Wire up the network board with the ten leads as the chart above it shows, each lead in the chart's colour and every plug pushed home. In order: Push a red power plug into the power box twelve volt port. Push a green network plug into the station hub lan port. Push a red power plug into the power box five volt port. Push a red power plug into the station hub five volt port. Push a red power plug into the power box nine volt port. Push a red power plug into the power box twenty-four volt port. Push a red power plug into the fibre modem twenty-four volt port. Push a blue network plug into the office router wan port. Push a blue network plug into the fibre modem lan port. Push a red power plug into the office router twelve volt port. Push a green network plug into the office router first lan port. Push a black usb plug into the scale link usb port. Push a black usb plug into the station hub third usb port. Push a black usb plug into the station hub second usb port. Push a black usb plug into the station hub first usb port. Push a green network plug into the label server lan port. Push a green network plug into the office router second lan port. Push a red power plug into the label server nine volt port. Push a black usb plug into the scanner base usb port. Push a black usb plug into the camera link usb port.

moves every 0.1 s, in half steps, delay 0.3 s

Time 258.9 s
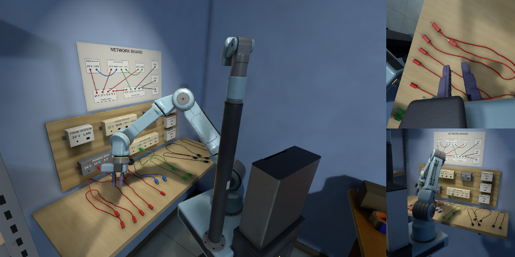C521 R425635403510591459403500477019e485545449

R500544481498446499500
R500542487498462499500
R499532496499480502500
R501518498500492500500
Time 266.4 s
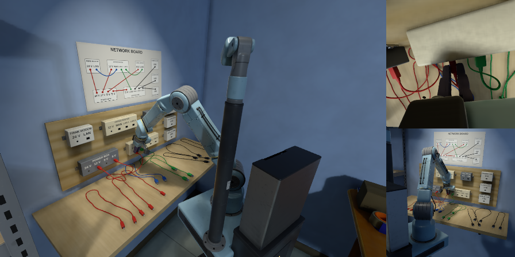C521 R417632483464591519555505583010e489538435

R486500510
R491500508
R494500504
R497500501
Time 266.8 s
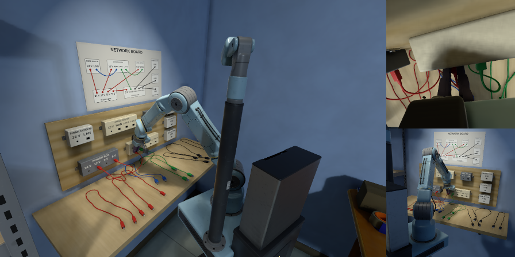C521 R416632484465592518556505583010e488538435

R500500500
hold
hold
R500500500500500500510
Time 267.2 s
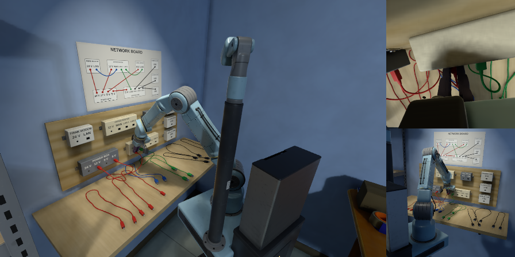C521 R416632484464591519555504583010e489538435

R500500500500500500508
hold
hold
hold
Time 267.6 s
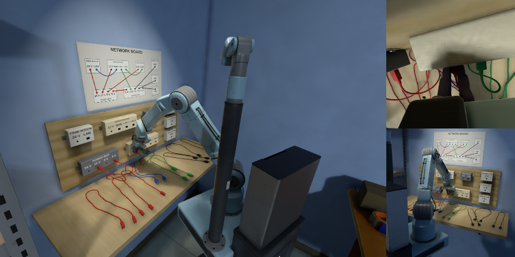C521 R416632484463591519555504583018e489538435

R500498500
R501494496
R509488492
R521482482500494500500
R542472463500482500500
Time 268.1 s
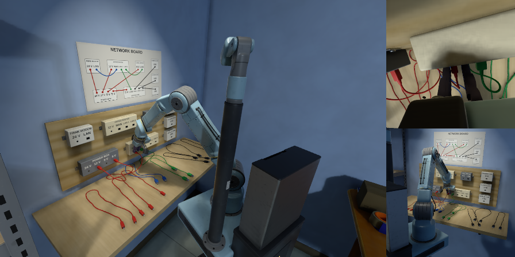C521 R416632483463591519555504583019e490537435

R554468446502468501500
R553476437502448501500
R546488433500430500500
R539494433500426500500
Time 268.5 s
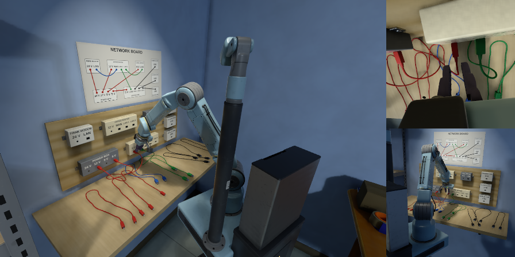C521 R424626476461591515544504590019e500530433

R537498428500426500500
R534502425502424501500
R532504424502424501500
R530508422500424500500
